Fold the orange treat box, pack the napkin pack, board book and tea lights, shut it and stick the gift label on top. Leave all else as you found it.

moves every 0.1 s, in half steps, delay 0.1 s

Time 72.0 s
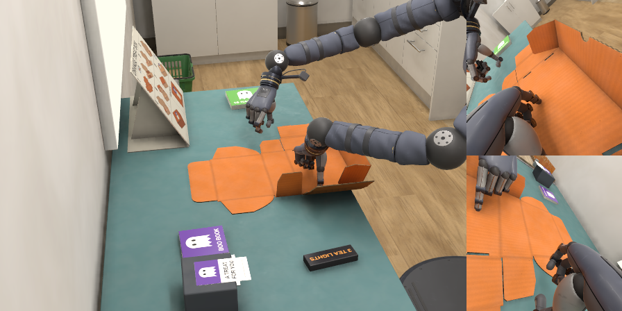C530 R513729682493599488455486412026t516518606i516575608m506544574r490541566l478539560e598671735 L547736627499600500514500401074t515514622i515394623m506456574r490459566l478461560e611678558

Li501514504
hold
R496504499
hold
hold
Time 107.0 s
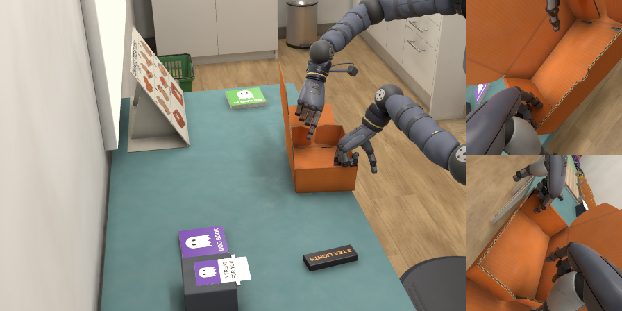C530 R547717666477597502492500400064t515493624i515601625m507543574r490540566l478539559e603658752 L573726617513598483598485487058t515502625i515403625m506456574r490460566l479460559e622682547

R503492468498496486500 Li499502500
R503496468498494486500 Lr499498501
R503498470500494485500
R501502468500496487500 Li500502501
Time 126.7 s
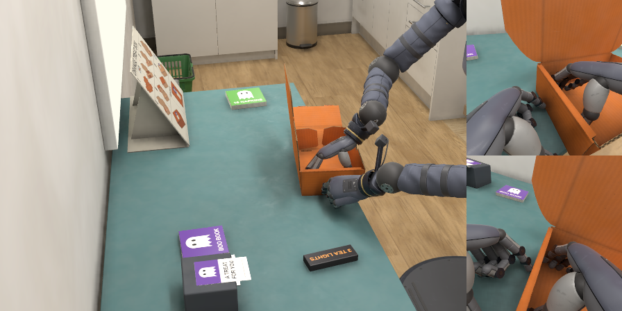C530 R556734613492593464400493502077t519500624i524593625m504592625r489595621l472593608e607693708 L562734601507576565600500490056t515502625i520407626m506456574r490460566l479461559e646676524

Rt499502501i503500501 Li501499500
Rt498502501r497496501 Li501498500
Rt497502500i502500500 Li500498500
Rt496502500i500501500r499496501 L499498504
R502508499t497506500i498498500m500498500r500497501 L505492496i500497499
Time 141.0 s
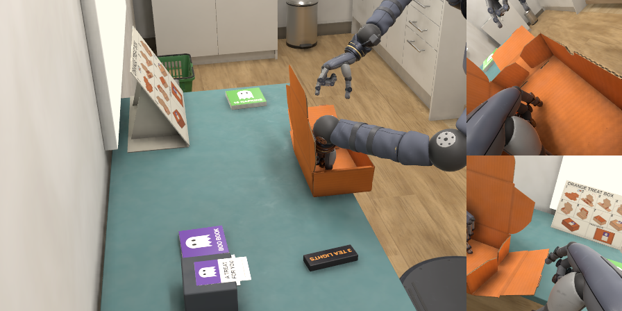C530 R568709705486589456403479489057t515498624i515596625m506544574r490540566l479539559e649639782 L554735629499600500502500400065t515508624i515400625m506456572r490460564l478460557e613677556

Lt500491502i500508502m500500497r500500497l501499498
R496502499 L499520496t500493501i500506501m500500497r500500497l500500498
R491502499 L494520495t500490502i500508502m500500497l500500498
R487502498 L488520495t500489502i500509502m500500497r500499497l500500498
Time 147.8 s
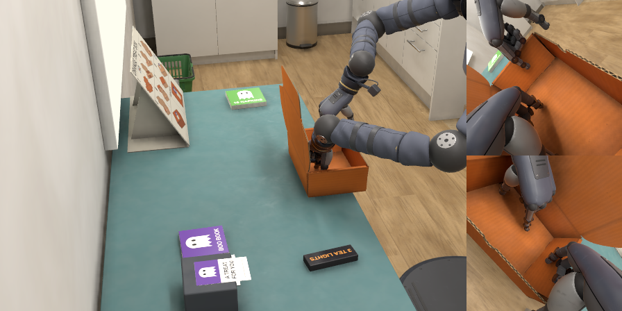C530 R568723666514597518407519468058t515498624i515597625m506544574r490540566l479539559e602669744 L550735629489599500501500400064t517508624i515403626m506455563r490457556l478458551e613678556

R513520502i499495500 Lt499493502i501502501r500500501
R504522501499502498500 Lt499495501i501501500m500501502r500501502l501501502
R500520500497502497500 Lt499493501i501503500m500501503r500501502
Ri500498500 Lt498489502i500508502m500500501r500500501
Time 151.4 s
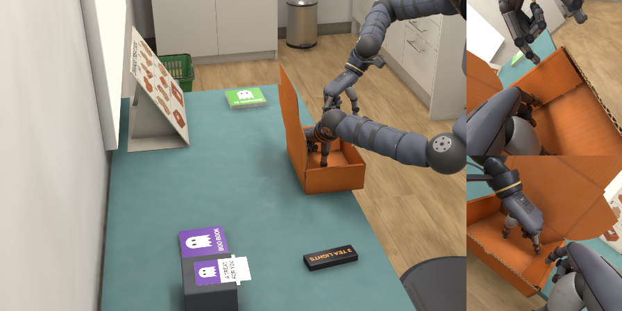C530 R570714672506599485405501469057t515498624i515596625m506544574r490540567l479539559e618662764 L550733647492599513529515405062t514504625i515398625m506456574r490460566l479461559e614682561

Lt501503500
R500500500498500501500 L502506499502500499500t501504499i500497499
R501498502496500499500 L503512497504502501500
R495502516484500495500 L503514497t501504499
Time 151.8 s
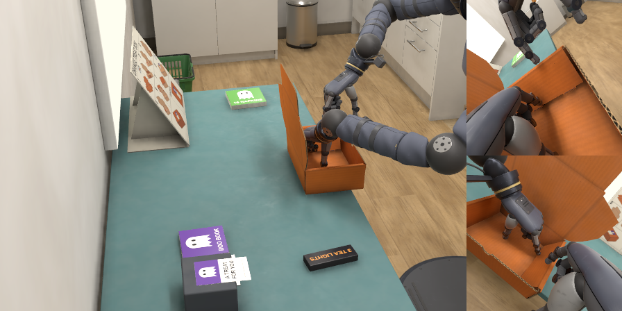C530 R570713672505599484405500469057t515498624i515596625m506544574r490540567l479539559e618662764 L550733647492599514529515405063t515505625i515397625m506456574r490460566l479461559e614682561

R477512541467498487500 L503516495502500499500i500499499
R461532543456500486500 Lt501504499
R451558525456502486500
R454572506463502488500
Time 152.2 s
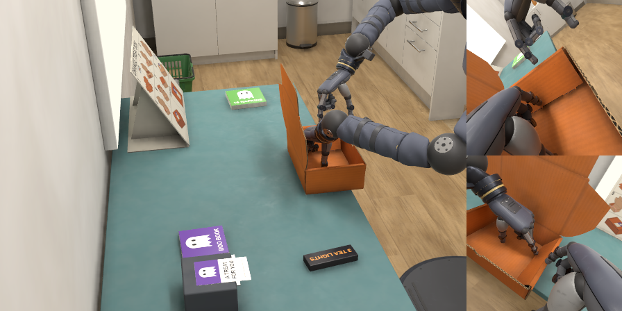C530 R566716678512592464405500468057t515498624i515596625m506544574r490540567l479539559e626658770 L550733647492599515528516405065t514506625i515397624m506456574r490460566l479461559e614683561

R464586498473502485500 Lt502504499i500499500
R470602492480500481500i496509500e480548468 Lt503503500i500500501
R465554488483502491500i499502500
R488526481i500502500 Lt501501500
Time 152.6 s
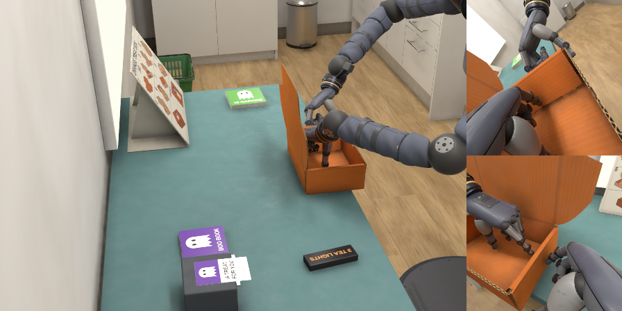C530 R558730678518579442405499469057t515498624i514595625m506544574r490540567l479539559e624664767 L550733647492599515528516405067t516509624i515398625m506456574r490460566l479461559e614683561

R500508479498500499500i501501500
Lt500498500i501500500
Lt500497501
Ri503500500 Lt500496501
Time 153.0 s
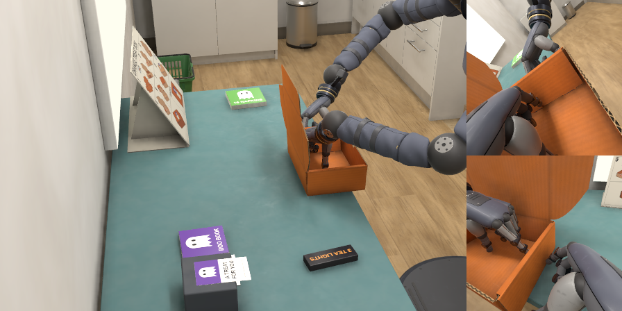C530 R556733675518576438404499471057t515498624i513596625m506544574r490540567l479539559e622667764 L551733647492599514528516405069t516512623i514399625m506456574r490460566l479461559e614683561

Lt500495502
R503500495 L500506500497500497500t500493502
R499502498499494498500i503500501 L497496505486500490500t500492502i501498500
R498502499497492497500 L501492510487488485500t500493502
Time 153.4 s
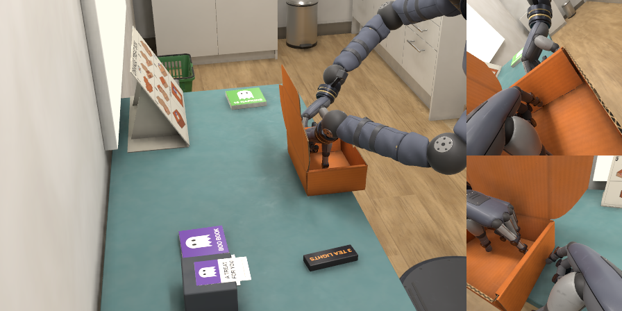C530 R556734676518577438404500471058t515498624i514597625m506544574r490540567l479539559e622667764 L551733647493599512529514405068t515511623i515400625m506456574r490460566l479461559e614682561

Ri502499501 L510494514497468484500t499498500
R504498499500498500500 L517498516505454484500t500498500i500501500
L517500516508448485500t500488502i500511502m500500498r500500498l500500499
L513502515510446486500t500477502i500521502m500500497r500500497l500500497
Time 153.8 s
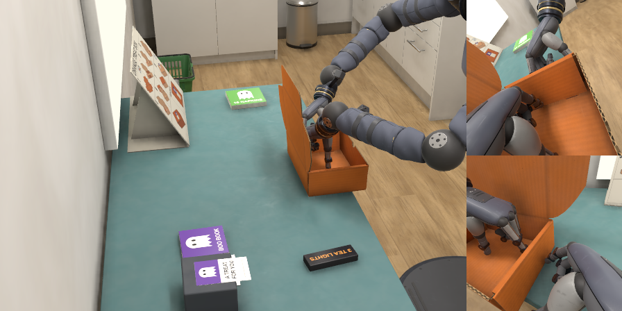C530 R555734676521575438405500468058t515498624i516597626m506544574r490540567l479539559e622668763 L553732649503600508549506413060t515504625i516403626m506456574r490460566l479461559e613682563

Ri501499500 L509502516511446488500t501465499i501531499m500500497r500500497
L508504519512448490500t501475498i501520498m500500497r500500497l501500497
Ri500500499 L506502519512448492500t502478495i502517495m500500497r500500497
L504502520514448492500t501494497i501501496m500500497r500500497l501499498
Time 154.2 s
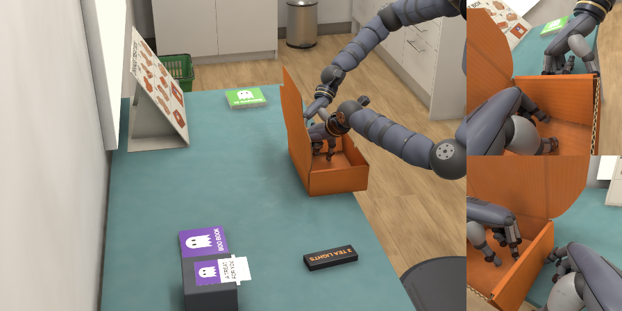C530 R555734676521576438405500468057t515498624i516595626m506544574r490540567l479539559e622668764 L555733653507598519580506440009t516472626i516440628m506456570r490460562l479461556e618689564

L500502521515446493500t500508500i500488499m500500497r500500497l500500498
Ri500501500 L496504522515446495500t498520502i498477502m500500497l500500498
L494502523516448497500t498533501i497458500m500500506r500500504l500501504
Ri500499500 L492502521516448497500t499525500i498461497m500501507
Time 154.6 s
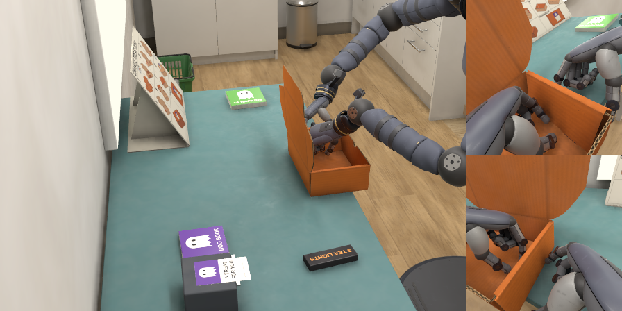C530 R555734676521576438405500468057t515498624i516596625m506544574r490540567l479539559e622668764 L555733658502595532597506477014t516474624i517434625m506456566r491460559l479460553e626698572

L490504522516448499500i499468494m500500506e533530559
Ri502497501 L491504519513460500500i501481495r500500502l500500503e523520547
L495502510504480501500t500501500i502492498r500500502l500500502
Ri502497501 Li502502501m500500501
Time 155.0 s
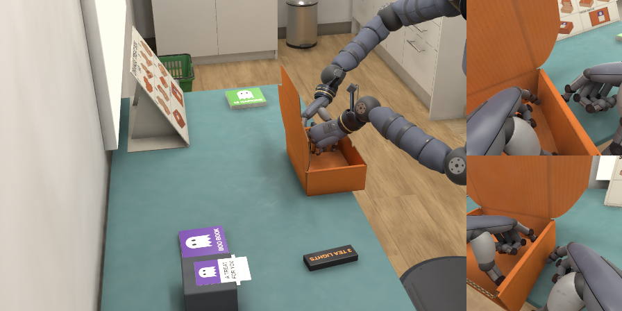C530 R555734676521576438405500469058t515498624i514597624m506544574r490540567l479539559e622668764 L552733662490591541599505513060t514499624i513393621m506457573r491460564l479461558e633704583

Ri502496501 Lt502497500i502509503r499499501
Lt502491501i501519505m500500499l500500499
R501502498500496500500i502497501 L499504502501500498500t502485501i502525505m500500497r500500497l500500497
R501502498500490500500 L495504504502498493500t502486500i502523503r500500497l501500497
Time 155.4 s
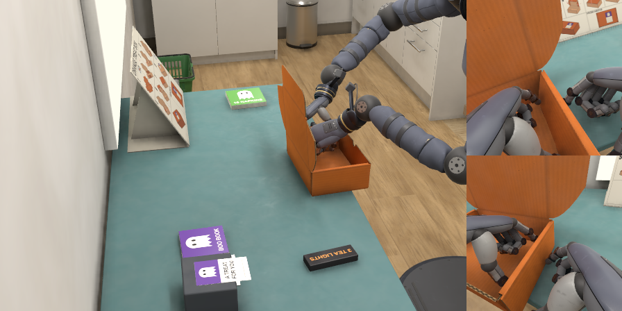C530 R555734676520576438405500469057t515498624i514595625m506544574r490540567l479539559e623668764 L552733662488590541598506517056t514498624i514398623m506457574r490460565l479461559e633704584

R500502494499488498500 L494504508501498491500t502494500i502512501m500500497r500500497l501499497
R501502491i502501501 L497504511t502502500i502505500m500500497r500500497l501499497
R505502488499494498500 L500506515t502505500i502501500m500500497
Ri503502500 L499506519t502506500i501499500m500500497r500499498l500499498
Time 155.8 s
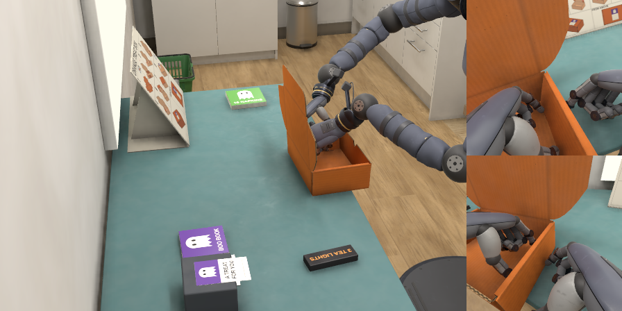C530 R555734676523576439407500465056t515498624i514593626m506544574r490540567l479539559e622669763 L551733662489591541598503520038t513488625i514414626m506457570r490460561l479460555e632704585

R504502486i505502500 L500508521t503507500i502498500l500499500
R504504486 L501508523i503497500m500500501r500499501l500500501
R505506484 L499508523t504505500i503497500r500500502l500501502
R507506481i507501500 L499508523i503497501m500500503r500500502l500501502
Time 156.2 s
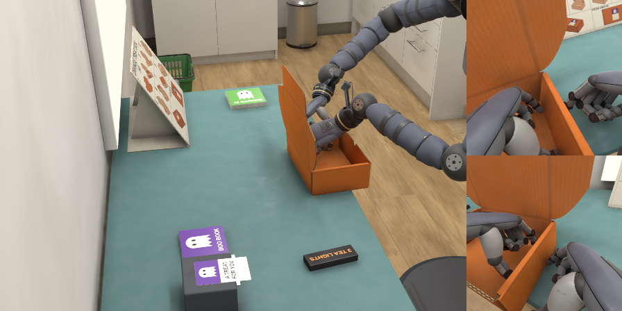C530 R555734676523576439406500465057t515498624i512595625m506544574r490540567l479539559e622669763 L550733663489591541598503520043t511492624i512413625m506457567r490459560l479459554e632704587

R508506479 L501508523t504504500r500500502
R508506477i508500501 L500510521m500500502l500500502
R508506477 L498510521t504504500m500500502r500500502
R509506474i509498502 L498508521
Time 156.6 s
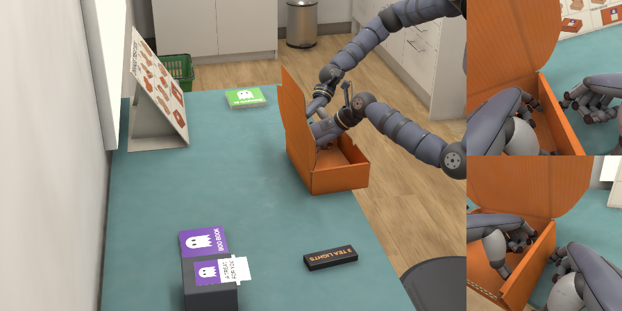C530 R555734676522576439406500466058t515498624i512597624m506544574r490540567l479539559e622669763 L550733665489591541598503520046t511494624i512409625m506457571r490459563l478460557e631704589

R509506474 L500506521
Ri510497501 L499506519m500500501
R509504481i509496501 L500504515502506499500i504501500
R509504481i509496501 Ll501500501
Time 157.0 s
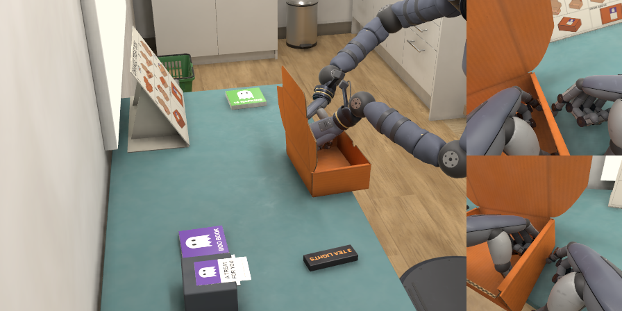C530 R555734675522576439406500465058t515498624i514598625m506544574r490540567l479539559e622669763 L550734666489591540598502520050t512497624i512408625m506457572r490459564l478460558e631703590

Ri509495502
hold
Lr500501501
R511502480i509495502 L502506514
Ri509494502 L502510514
R509500483 L502514512
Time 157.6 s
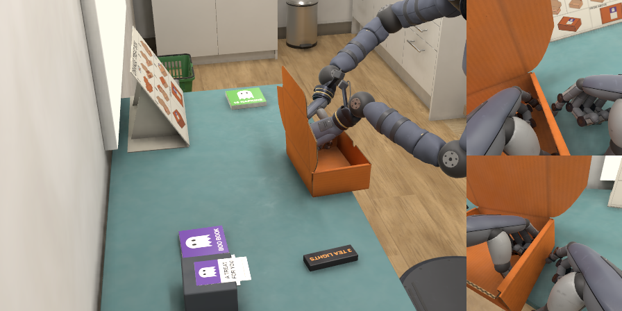C530 R555734675522576439406500466058t515498624i515598625m506544574r490540567l479539559e622669762 L550734666490591541598502520050t513497624i512408624m506457573r490460565l479460559e631703590

R508500485 L503518511
R507498489i509493502 L505518509
R506498492i508492501 L504518507
R505498496 L504516505
